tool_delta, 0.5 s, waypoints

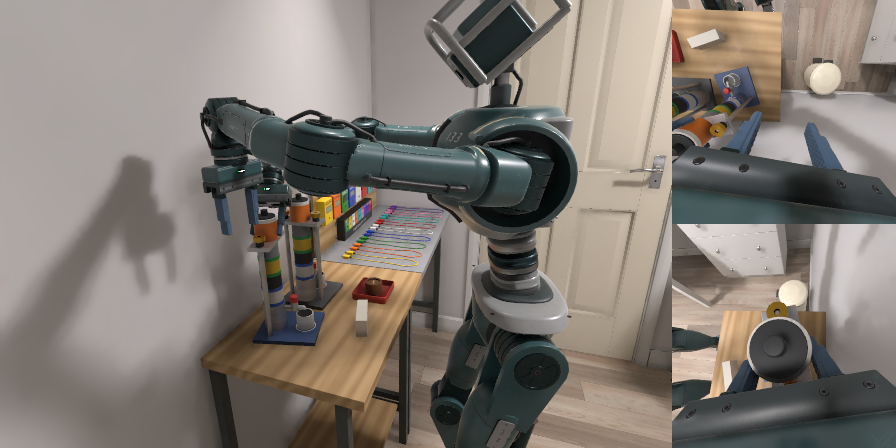R -197 315 934, -9 82 -57, -99 -1 14, 59. L -203 226 723, 1 100 0, -56 0 -83, 60. Base. Camera 608, -2 31 95, 100 5 0

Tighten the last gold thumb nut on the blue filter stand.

R499500501500499500526 L500500500 B499500500
